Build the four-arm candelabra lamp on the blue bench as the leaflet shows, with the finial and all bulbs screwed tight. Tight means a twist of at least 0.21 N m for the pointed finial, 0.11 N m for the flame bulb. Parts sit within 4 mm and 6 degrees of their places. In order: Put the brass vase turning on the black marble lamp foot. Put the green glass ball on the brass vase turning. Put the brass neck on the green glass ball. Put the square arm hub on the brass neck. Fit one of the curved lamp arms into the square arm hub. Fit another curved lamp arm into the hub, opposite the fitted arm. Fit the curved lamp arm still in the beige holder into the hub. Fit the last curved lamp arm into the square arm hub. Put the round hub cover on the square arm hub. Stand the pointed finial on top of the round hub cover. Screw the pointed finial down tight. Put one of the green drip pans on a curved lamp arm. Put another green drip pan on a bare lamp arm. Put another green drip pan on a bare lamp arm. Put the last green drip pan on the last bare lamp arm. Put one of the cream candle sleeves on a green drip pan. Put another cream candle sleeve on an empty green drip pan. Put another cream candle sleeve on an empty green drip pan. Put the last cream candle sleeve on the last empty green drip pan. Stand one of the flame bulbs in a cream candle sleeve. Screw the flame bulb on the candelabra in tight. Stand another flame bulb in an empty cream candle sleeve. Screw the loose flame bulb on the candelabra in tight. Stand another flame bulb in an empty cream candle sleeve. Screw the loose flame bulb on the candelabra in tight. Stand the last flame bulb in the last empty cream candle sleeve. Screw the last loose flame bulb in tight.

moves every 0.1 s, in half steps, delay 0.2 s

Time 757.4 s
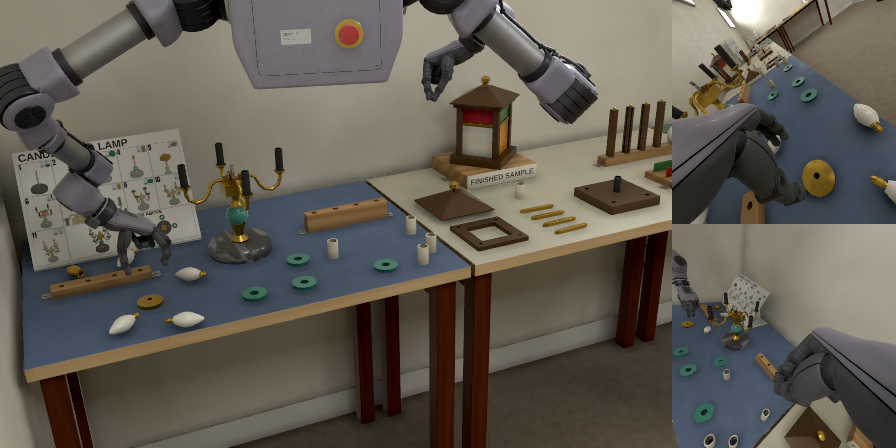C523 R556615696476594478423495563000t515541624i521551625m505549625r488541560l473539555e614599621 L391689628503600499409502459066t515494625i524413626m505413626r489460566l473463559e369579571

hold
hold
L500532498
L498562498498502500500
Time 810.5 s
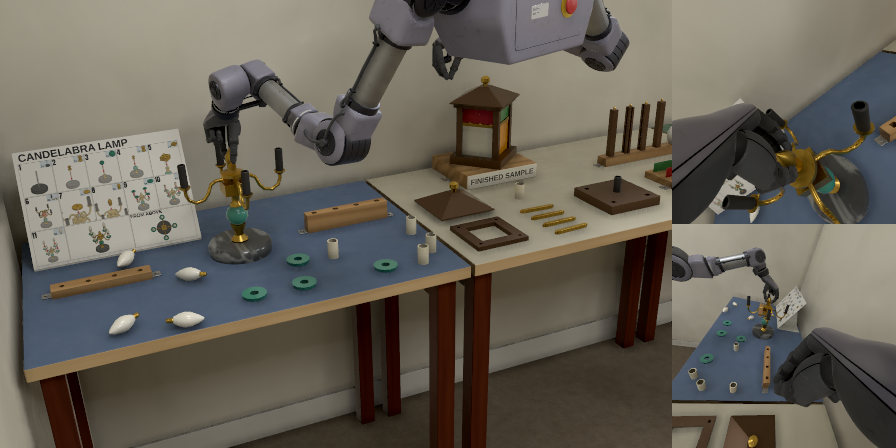C523 R571615748495594467400495500000t515541624i521551625m505549625r488541560l473539555e663599726 L434646692498600499520499402020t515471624i522436625m505435625r488458556l472461551e497614620

L498500498500606496500
L498500500500604498500
L498498500500588498500
L498498500500570498500
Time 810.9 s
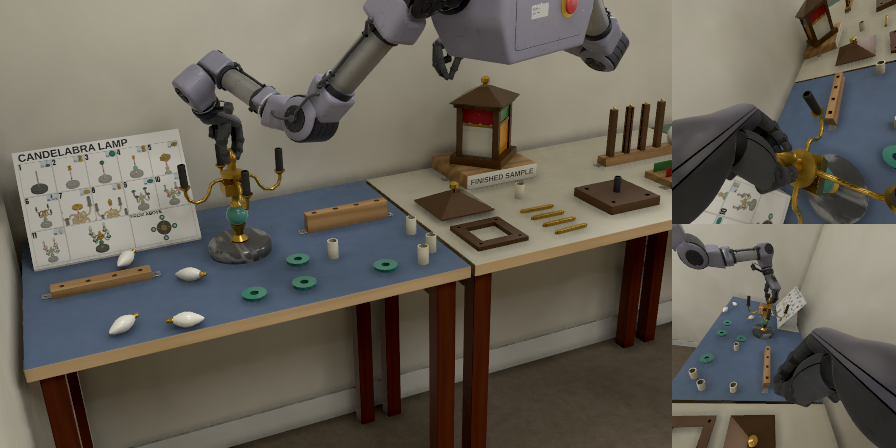C523 R571615748495594467400495500000t515541624i521551625m505549625r488541560l473539555e663599726 L434646692499600500445499416020t516471624i522436625m505436624r488458556l472461551e483600632

L498500500498562498500
L498498500498548498500
L500498500498524500500
Lt499484495i499510497m500507498r500499499l500499500
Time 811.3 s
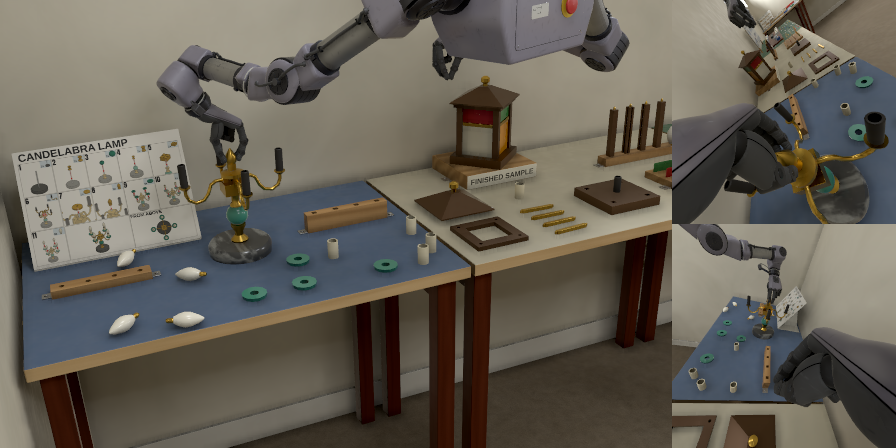C523 R571615748495594467400495500000t515541624i521551625m505549625r488541560l473539555e663599726 L434646692500600501411500454020t516470624i522435625m505435624r488458556l472461551e477582645

hold
L500498502
Lt500492498i500505499m500504499
L502498504t501500500i500500501m500501500r500501501l500501500
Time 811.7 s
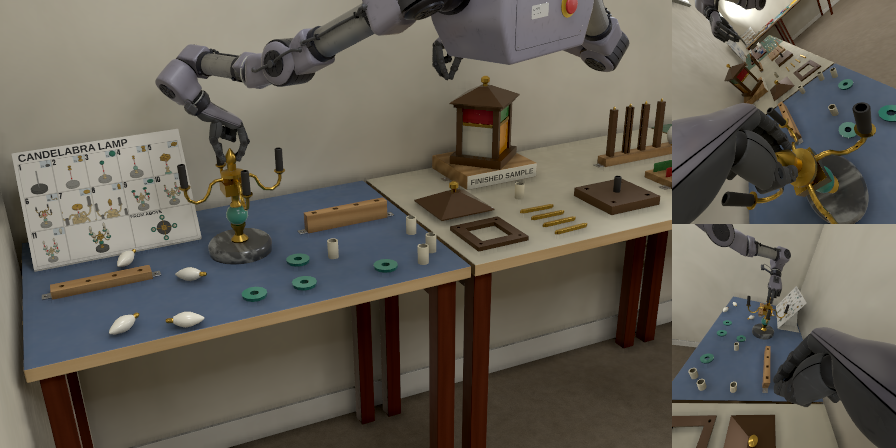C523 R571615748495594467400495500000t515541624i521551625m505549625r488541560l473539555e663599726 L434646692499600500409499459020t515470624i522435625m505435625r488457555l472460551e477581646

L502498504498496498500t500501500i500499500m500499500
L502500504500490498500
L500500502500472500500t500500499i500499499m500498499
L502502500500448500500i500498500m500498500
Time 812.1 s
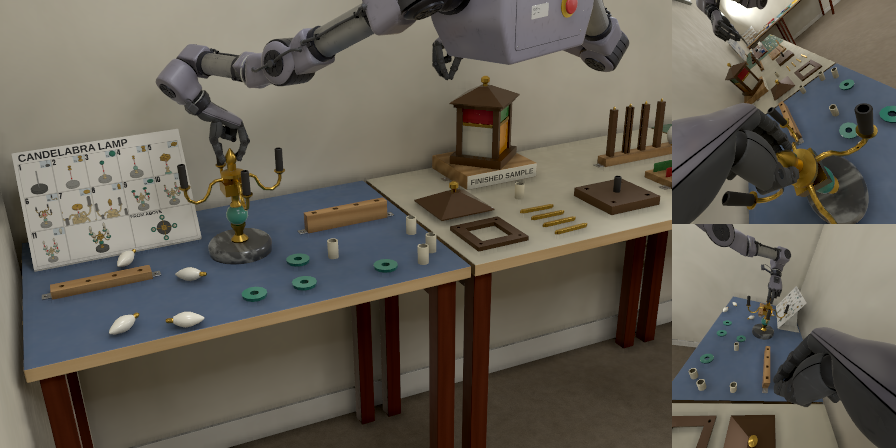C523 R571615748495594467400495500000t515541624i521551625m505549625r488541560l473539555e663599726 L434645693499600500410500457024t516473624i522434626m505434625r488458556l472461551e478582646

L502500498500432500500t500503500i500496500m500496500
L502500500500418498500t500503500m500497500
L502502500500402498500
L504502500502394500500i500499500m500499500r500501503l500501503
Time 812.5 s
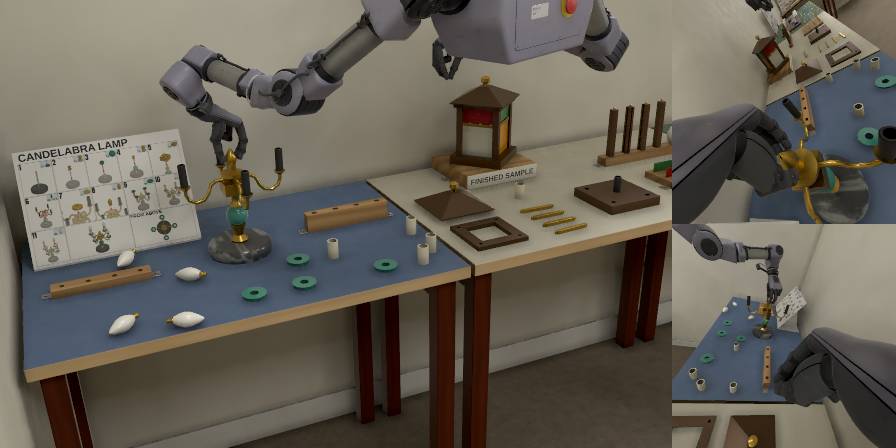C523 R571615748495594467400495500000t515541624i521551625m505549625r488541560l473539555e663599726 L434645693499600499438499421030t516476624i523430625m505431625r488458556l472461551e483599632

L502500500502392500500r500501505l500501504
L500500502502390500500t499500501m500499501r500501505l501502505
L500502502502390500500r500501506l500501505
L500502502502390502500r500501505l500500504
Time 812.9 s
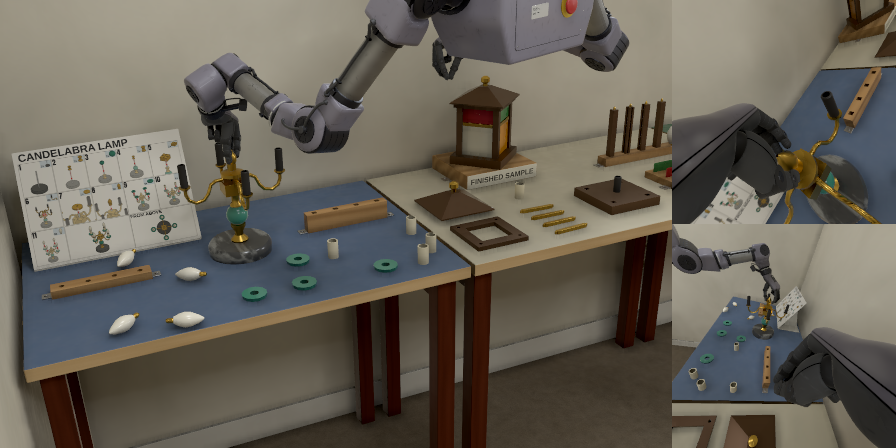C523 R571615748495594467400495500000t515541624i521551625m505549625r488541560l473539555e663599726 L434645693500600499511499401032t516477624i523429625m505430625r488459561l473462555e496613621

L498502502500390502500
L498500502498388502500l500500502
L498500502498390500500
L500502502498390502500
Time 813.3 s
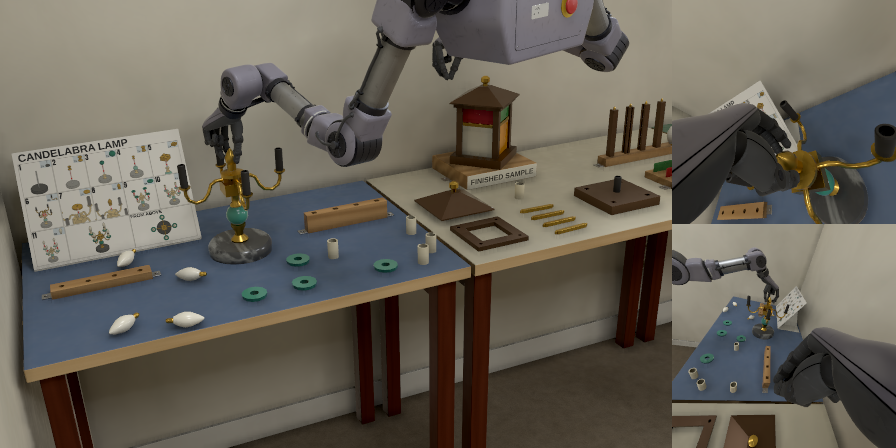C523 R571615748495594467400495500000t515541624i521551625m505549625r488541560l473539555e663599726 L434645693501600500578500438032t515477625i523429625m505429625r489460566l473462559e512619628

L500502502498388502500
L500500502498390502500
L498498502498390500500
L498500502498390500500
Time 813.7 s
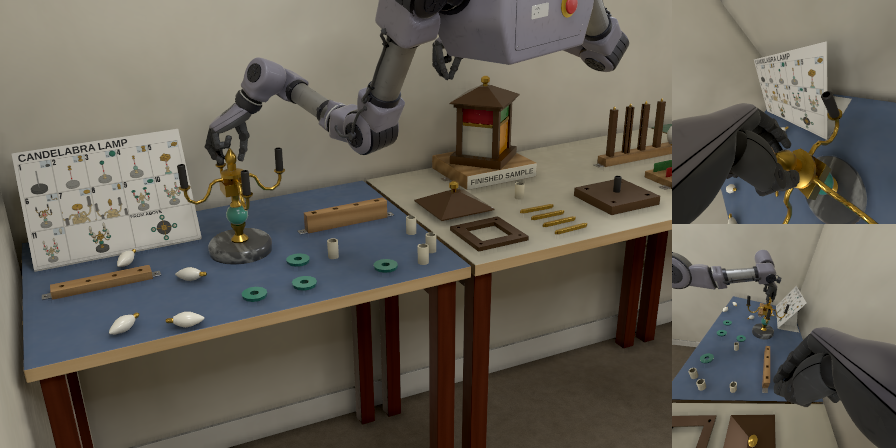C523 R571615748495594467400495500000t515541624i521551625m505549625r488541560l473539555e663599726 L434646693500600501599500512032t515477625i523429625m505429625r489460566l473463560e518614642

L498500500498392500500
L498498498496418500500
L500496498496460500500
hold
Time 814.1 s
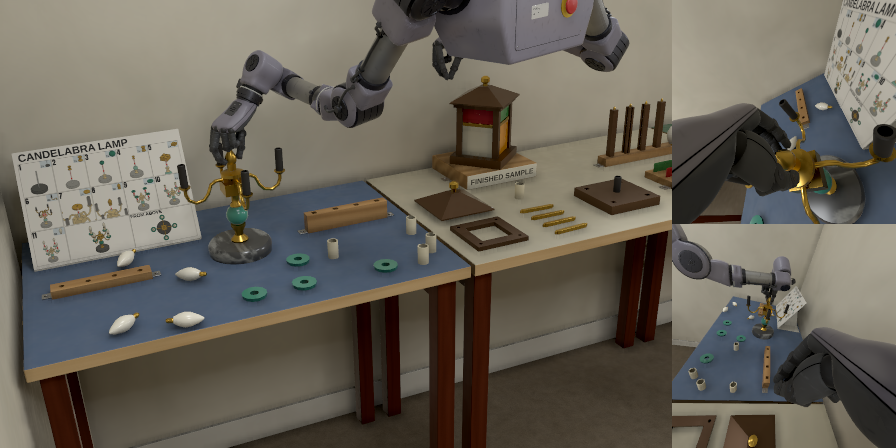C523 R571615748495594467400495500000t515541624i521551625m505549625r488541560l473539555e663599726 L433646693499600501567500575032t515477625i523429625m505429625r489460566l473463560e509603654

L502500500
Lt500498500i500501500m500501500
Lt500495500i500504500m500504500
Lt500494500i499505500m500505500
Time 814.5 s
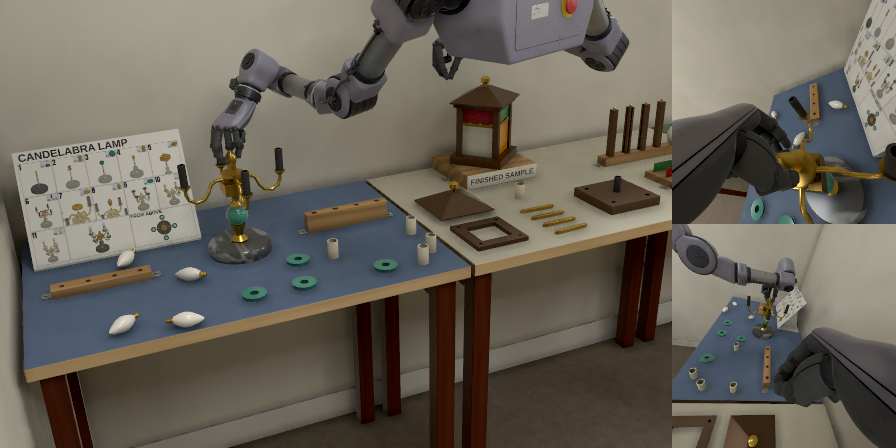C523 R571615748495594467400495500000t515541624i521551625m505549625r488541560l473539555e663599726 L433645693499600500563500578032t515476625i523429625m505429625r489460566l473463560e508601655

Lt500494500i499506500m500505500
L500500500500502500500t500498500i500501500m500501500
L500500500500504500500t501492497i500503498m500503498r500500499l500500499
L500502500500504500500t502485495i500506498m500506497r500500497l500500497
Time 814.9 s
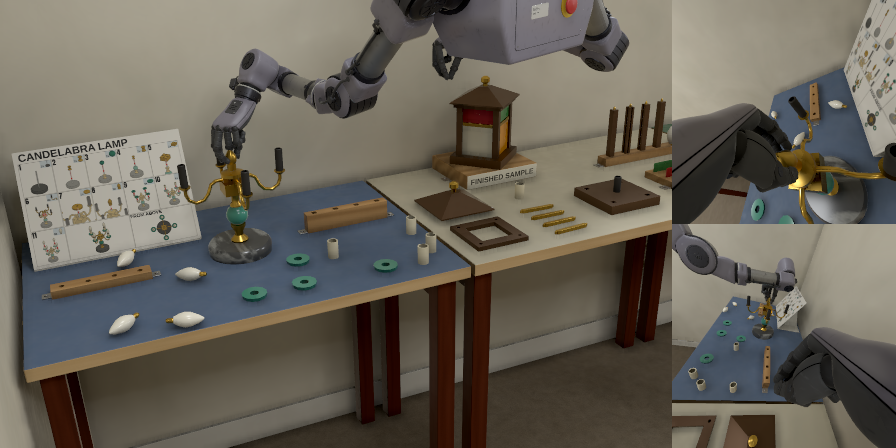C523 R571615748495594467400495500000t515541624i521551625m505549625r488541560l473539555e663599726 L433645693499600500564500577023t515472625i522434626m505433626r489460566l473463560e508601655

L500500500500510500500t502482494i499508498m500508497
L500498500500520500500i499508498r500500497
L500500500500546500500t501483495i499509498r500500497l500500498
L500500500500578500500m500508497l500500498
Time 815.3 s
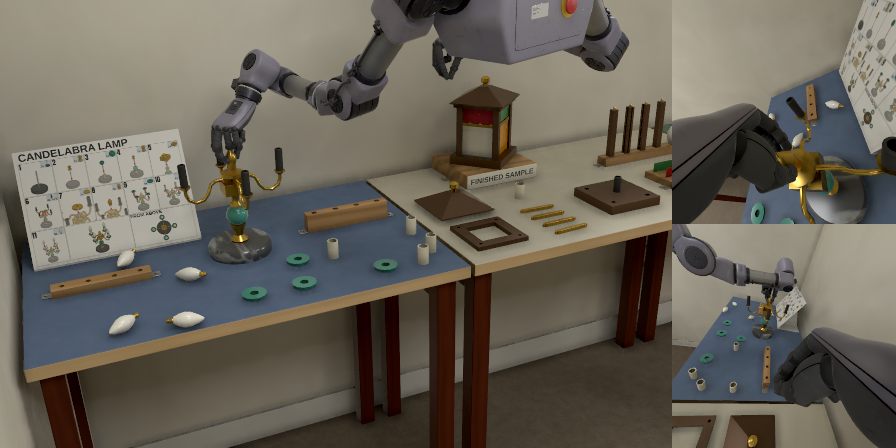C523 R571615748495594467400495500000t515541624i521551625m505549625r488541560l473539555e663599726 L434646693499600500570500572021t515470624i522435625m505434625r489460563l473463557e510603654

L500500500500600500500r500500497l500500498
L500500500500604500500r500499497l500500498
L500500498500606500500
L500500498500608500500t502482494r500499498l500499498
